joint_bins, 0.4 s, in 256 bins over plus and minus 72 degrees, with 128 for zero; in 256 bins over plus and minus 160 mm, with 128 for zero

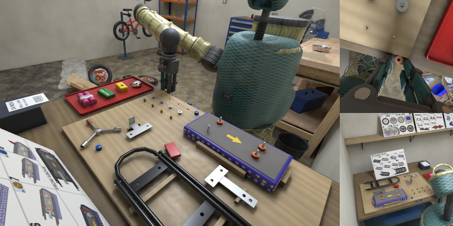R joints 134 56 66 138 -63 -83 -110, 459 -185 23, -1 -1 -100, 8 -100 1, 32. Torso joints 403. Camera 978 428 415, -55 -62 -56, -77 64 5

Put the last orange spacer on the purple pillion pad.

128 128 128 128 128 128 128 35 128
